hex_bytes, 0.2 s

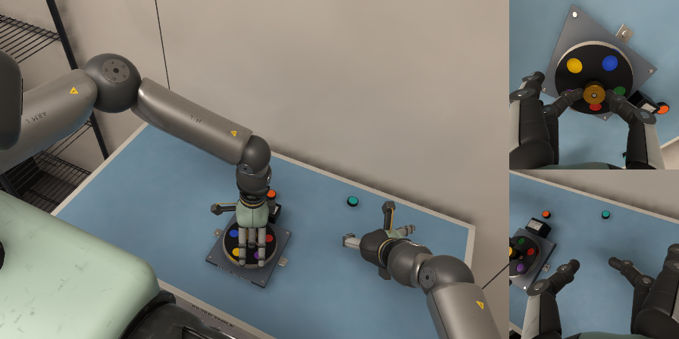R 281 766 478, -3 73 68, 100 1 3, 44, tips 0 -32 145, 23 102 130, 0 30 147, -23 102 129. L 22 862 543, 1 100 -1, -3 1 100, 28, tips 0 24 145, 23 -79 145, 0 -22 146, -23 -88 141. Base. Camera 929, 3 75 66, 100 -4 0

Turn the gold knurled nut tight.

800800800800800800A6E80080080080080080080080080080080080080180480880D7FFD3AE5D8007F47FC8008008008008008008007FE7F6800800800
